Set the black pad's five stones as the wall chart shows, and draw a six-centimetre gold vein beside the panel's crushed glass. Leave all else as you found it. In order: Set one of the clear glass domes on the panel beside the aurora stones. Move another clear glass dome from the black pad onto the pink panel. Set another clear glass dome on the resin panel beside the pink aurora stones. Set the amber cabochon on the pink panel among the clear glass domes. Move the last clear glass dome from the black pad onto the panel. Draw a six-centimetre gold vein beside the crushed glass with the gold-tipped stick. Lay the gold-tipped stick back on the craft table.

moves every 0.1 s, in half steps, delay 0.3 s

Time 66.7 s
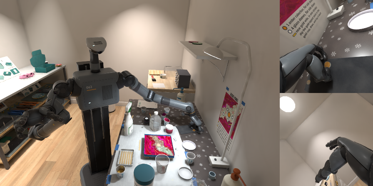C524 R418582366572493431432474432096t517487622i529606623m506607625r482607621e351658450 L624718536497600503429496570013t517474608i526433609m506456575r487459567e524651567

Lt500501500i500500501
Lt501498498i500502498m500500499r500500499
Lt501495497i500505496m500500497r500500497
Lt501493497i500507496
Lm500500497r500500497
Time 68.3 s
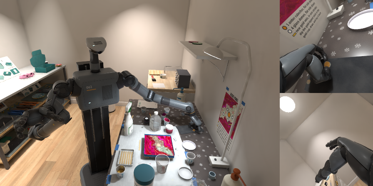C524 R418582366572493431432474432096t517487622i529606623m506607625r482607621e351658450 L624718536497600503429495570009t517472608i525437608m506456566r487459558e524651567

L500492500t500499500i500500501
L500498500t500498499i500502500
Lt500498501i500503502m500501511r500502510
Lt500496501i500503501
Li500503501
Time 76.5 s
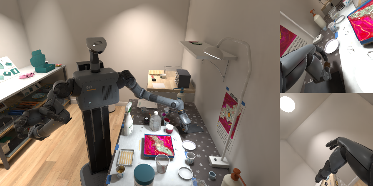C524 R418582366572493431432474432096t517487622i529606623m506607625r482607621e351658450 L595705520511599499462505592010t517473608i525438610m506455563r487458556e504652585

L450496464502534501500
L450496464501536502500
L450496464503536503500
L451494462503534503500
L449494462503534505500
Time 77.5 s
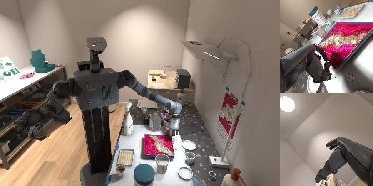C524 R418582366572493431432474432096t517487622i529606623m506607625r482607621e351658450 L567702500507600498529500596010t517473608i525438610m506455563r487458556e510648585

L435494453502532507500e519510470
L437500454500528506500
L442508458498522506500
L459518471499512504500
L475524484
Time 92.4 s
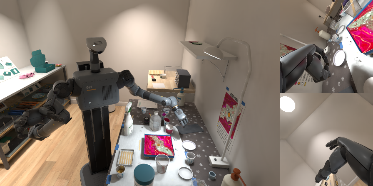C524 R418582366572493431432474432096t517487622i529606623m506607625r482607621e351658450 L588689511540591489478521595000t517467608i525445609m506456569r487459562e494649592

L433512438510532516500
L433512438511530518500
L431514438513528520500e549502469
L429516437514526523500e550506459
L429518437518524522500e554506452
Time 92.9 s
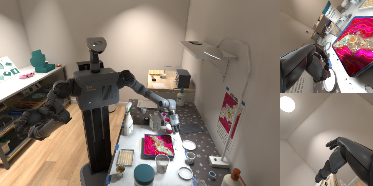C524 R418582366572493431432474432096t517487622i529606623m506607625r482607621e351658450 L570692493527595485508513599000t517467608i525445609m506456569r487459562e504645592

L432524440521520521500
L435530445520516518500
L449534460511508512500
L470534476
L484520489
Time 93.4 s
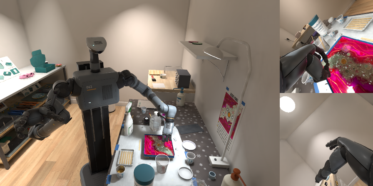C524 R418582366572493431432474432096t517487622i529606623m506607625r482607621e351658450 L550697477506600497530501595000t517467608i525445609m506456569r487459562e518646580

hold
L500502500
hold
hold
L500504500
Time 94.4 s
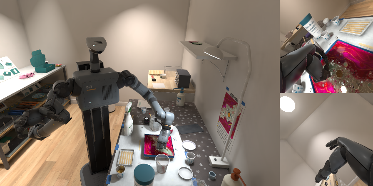C524 R418582366572493431432474432096t517487622i529606623m506607625r482607621e351658450 L542705470500600502533498594000t517467608i525445609m506456569r487459562e520650574

L499508502
L499506502
L500506500
L500506500
L500504500
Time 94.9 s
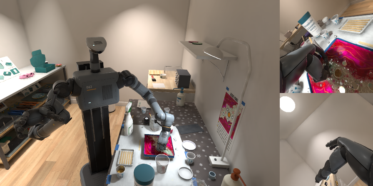C524 R418582366572493431432474432096t517487622i529606623m506607625r482607621e351658450 L542708470500600502533498594000t517467608i525445609m506456569r487459562e519650574

L500504500
L500506500
L500500500
hold
hold
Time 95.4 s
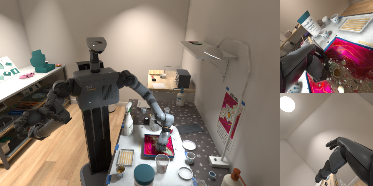C524 R418582366572493431432474432096t517487622i529606623m506607625r482607621e351658450 L542709470500600502533498594000t517467608i525444609m506456569r487459562e519651574

hold
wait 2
L500498500
L500496500
L499498502
L499502502t500498499i500502499
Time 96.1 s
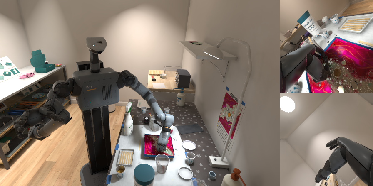C524 R418582366572493431432474432096t517487622i529606623m506607625r482607621e351658450 L542709470500600502533498594000t517467608i525444609m506456569r487459562e519651574

Lt500499500i500501500
Lt500501500i500499500
Lt500502500i500498500
Lt500503500i500497500
Lt500503500i500497500
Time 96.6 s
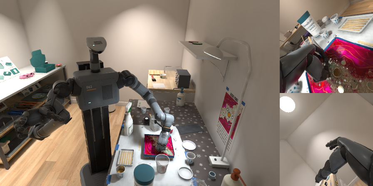C524 R418582366572493431432474432096t517487622i529606623m506607625r482607621e351658450 L542709471500600502533498594000t517467608i525444609m506456569r487459562e519650574

Lt500504500i500497500
hold
Lt500502500
hold
hold
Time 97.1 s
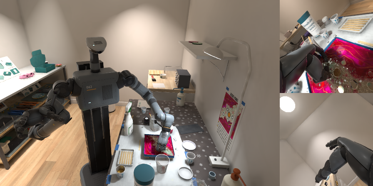C524 R418582366572493431432474432096t517487622i529606623m506607625r482607621e351658450 L542709471500600502533498594005t517470608i525441609m506456569r487459562e519650574

hold
L500498500
L500492500
L500486500t500499500i500498500m500500502r500500502
L500482500t500497500m500500504r500501503
L500480500m500500505r500501504
L500486500
Lm500500502r500500502
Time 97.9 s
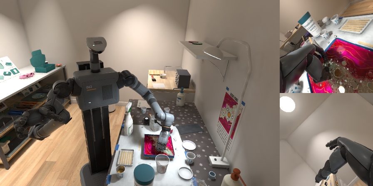C524 R418582366572493431432474432096t517487622i529606623m506607625r482607621e351658450 L542707471500600501533498594008t517472608i525440609m506456569r487459562e519650574

hold
Lm500500501
hold
R500494500e500494500 L500494500e500494500
R500484500e500484500 L500484500e500484500
R500472500e500472500 L500472500e500472500
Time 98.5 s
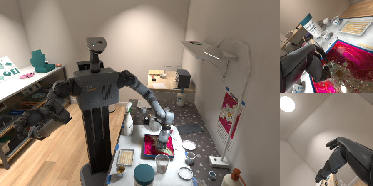C524 R418582366572493431432474432096t517487622i529606623m506607625r482607621e351658450 L542704471500600502533498594006t517469608i525438609m506456575r487460566e520649575

R499462502e500462500 L499462502e500464500
R499452502e501456496 L499454502e502458501
R500448500e502454492 L500450500e502456501
R500450500e502454494 L500450500e502456501
R500458500e500458500 L500456500e500458500
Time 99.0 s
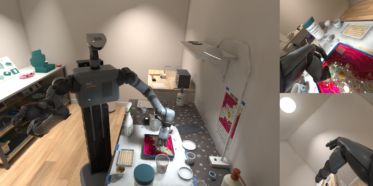C524 R418575366572493431432474432096t517487622i529606623m506607625r482607621e351652450 L542697471500600502533498594006t517469608i525438609m506456575r487460566e520644575

R500460500e499460502 L500460500e501460498
R498458499e500460500 L500460500e501460498
R498460499e499460502 L500460500e500460500
R500462500e499460502 L500460500e500460500
R500460500e500460500 L500460500e500460500
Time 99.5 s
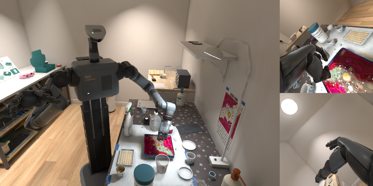C524 R418562366572493431432474432096t517487622i529606623m506607625r482607621e351640448 L542684471500600502533498594006t517469608i525438609m506456575r487460566e520632575

R500458500e500460500 L500460500e500460500
R500460500e500460500 L500460500e500458500
R499462502e499462502 L500462500e500460500
R499460502e500460500 L500460500e500460500
R500460500e500460500 L500460500e500460500
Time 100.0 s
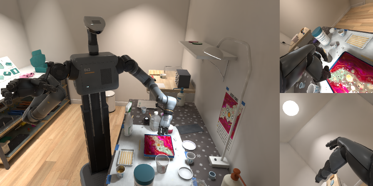C524 R418550366572493431432474432096t517487622i529606623m506607625r482607621e351629448 L542673471500600502533498594006t517469608i525438609m506456575r487460566e520620575

R500462500e499460502 L500462500e500460500
R500462500e499462502 L500462500e500460500
R500466500e501462504 L500464500e498462499
R500474500e499468510 L500474500e497466497
R500486500e498482508 L500488500
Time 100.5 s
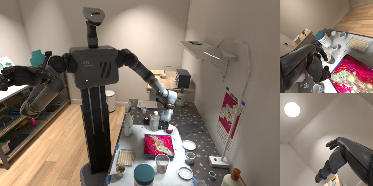C524 R418540366572493431432474432096t517487622i529606623m506607625r482607621e351618449 L542662471500600502533498594006t517469608i525438609m506456575r487460566e520609575

hold
hold
hold
hold
hold
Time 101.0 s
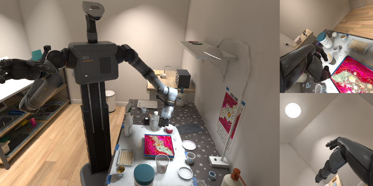C524 R418535366572493431432474432096t517487622i529606623m506607625r482607621e350611450 L542658471500600502533498594006t517469608i525438609m506456575r487460566e520602574

L497488524500502500500t500504500i500496500
L493482550499506498500
L490494576498516493500
L488512597498524491500
L486524602503530490500
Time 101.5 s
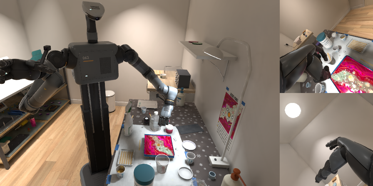C524 R418535366572493431432474432096t517487622i529606623m506607625r482607621e350611450 L542656474501600502535498594008t517471608i525436609m506456575r487460566e519601576

L484528602505532489500
L482526595510532486500
L481526592515530486500e476460539
L478524587518530489500
L477522585522528490500
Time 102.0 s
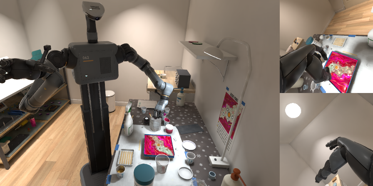C524 R418535366572493431432474432096t517487622i529606623m506607625r482607621e351611450 L538661500511599501557493582011t517473608i526434609m506456575r487460566e511590593

L476520580524528490500
L473520577525526493500
L470518572528526496500
L469520570529524500500
L465522569528522504500
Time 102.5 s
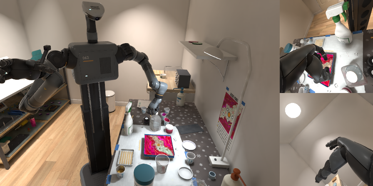C524 R418535366572493431432474432096t517487622i529606623m506607625r482607621e351611450 L532667524524596515575472560012t517473608i526434609m506456575r487460566e507579602

L463524568529520507500
L461528568528520511500
L457532566526520516500
L453536565523518521500e509512492
L451540565517518526500
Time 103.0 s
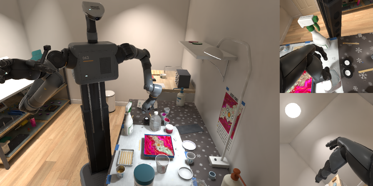C524 R418535366572493431432474432096t517487622i529606623m506607625r482607621e351611450 L523673544527590534586461533012t517473608i526434609m506456575r487460566e511571603

L447544566510516530500
L447544566501516532500
L448546564489514530500
L451546560480514525500
L452544557473512519500
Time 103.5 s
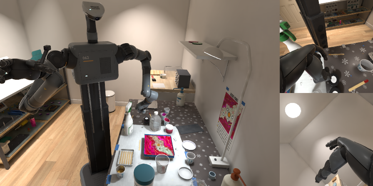C524 R418535366572493431432474432096t517487622i529606623m506607625r482607621e351611450 L509685563513588545597479512012t517473608i526434609m506456575r487460566e513574600

L455540551469510514500
L458540548466510509500
L459540546466510502500
L463542541469508499500e457502516
L468544536473506498500
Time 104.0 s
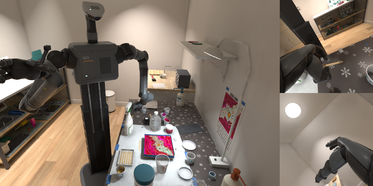C524 R418535366572493431432474432096t517487622i529606623m506607625r482607621e351611450 L495697578499597523600501501012t517473608i526434609m506456575r487460566e508574603

L475544528484504497500
L482540518
L492524506
hold
hold
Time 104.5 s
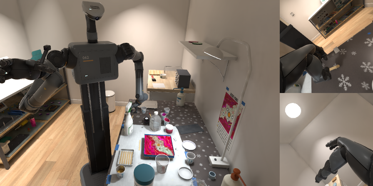C524 R418535366572493431432474432096t517487622i529606623m506607625r482607621e351611450 L486710587500600500600500496012t517473608i526434609m506456575r487460566e498577606

L500500500
Lt500499500i500501500
L501504502500502500500
L505508506500504500500
L505510506
L503508505
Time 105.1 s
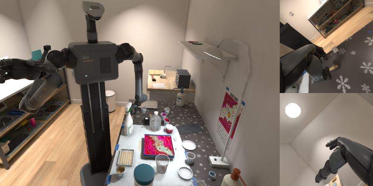C524 R418535366572493431432474432096t517487622i529606623m506607625r482607621e351611450 L486712588500600500600500495011t517473608i526434609m506456575r487460566e497579606

L503508505
L505510506
L503510503
L501510502
L501510502
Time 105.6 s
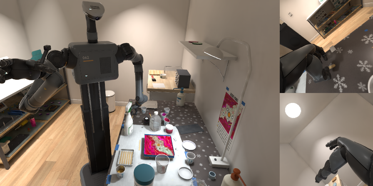C524 R418535366572493431432474432096t517487622i529606623m506607625r482607621e351611450 L487715589500600500600500494010t517472608i526435609m506456575r487460566e497581605

L500510500
L500510500
L500508500
L500506500
L500506500
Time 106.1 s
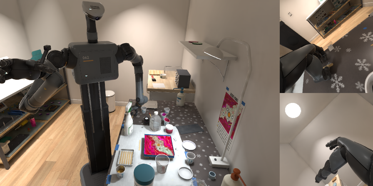C524 R418535366572493431432474432096t517487622i529606623m506607625r482607621e351611450 L487718589500600500600500494010t517472608i526435609m506456575r487460566e497584603

L500506500
L500506500
L500506500
L500504500
L500500500
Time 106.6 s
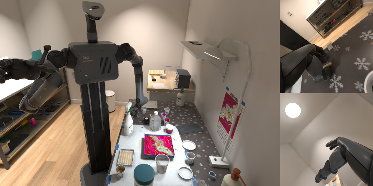C524 R418535366572493431432474432096t517487622i529606623m506607625r482607621e351611450 L487719590500600500600500494010t517472608i526435609m506456575r487460566e497586603

hold
hold
Li500501500
hold
hold
Lt500496500i499505500
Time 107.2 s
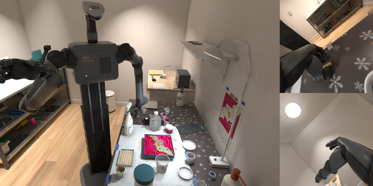C524 R418535366572493431432474432096t517487622i529606623m506607625r482607621e351611450 L487720590500600500600500494010t517472608i526436609m506456575r487460566e497586602

hold
L500500500498500501500t500496500i499505500
Li499505500
L500500500500500500500t500498500i499505500
Lt500498500i499505500
Lt500497500i499505500
Lt500496500i500505500
